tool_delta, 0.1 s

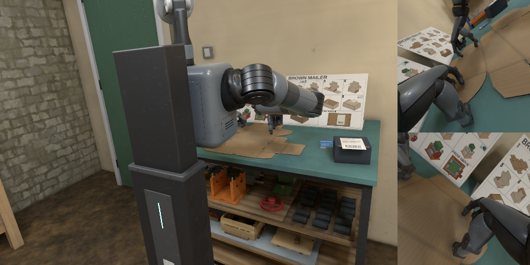R 363 466 1382, -1 100 0, 53 1 85, 45, tips 16 5 121, 27 88 122, 6 44 75, -13 40 67. L 182 478 1505, 16 99 -3, -97 17 19, 29, tips 17 -15 108, 27 -77 109, 6 -44 75, -13 -40 67. Base. Camera 482, -3 30 95, 99 10 0

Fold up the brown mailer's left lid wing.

R499500521499499500499t503501500i501500501m500500499r500501500 L494491506500501500501t500500500i500499500m500500500r500500500 B500500500
